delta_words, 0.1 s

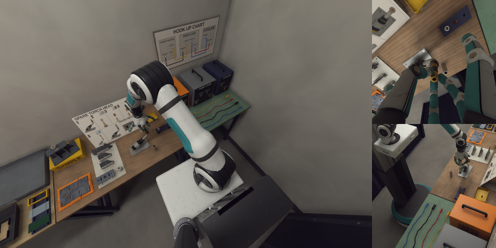R -304 785 497, 0 100 0, 56 0 -83, 15, tips 0 -14 146, 89 -29 145, 9 12 147, -10 14 146, -100 -32 140. Base. Camera 1006, 0 83 56, 100 0 0

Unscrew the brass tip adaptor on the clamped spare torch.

R right 0 cw 12 open 3t500497500i501500500m501502499r498502500l500500500 B500500500
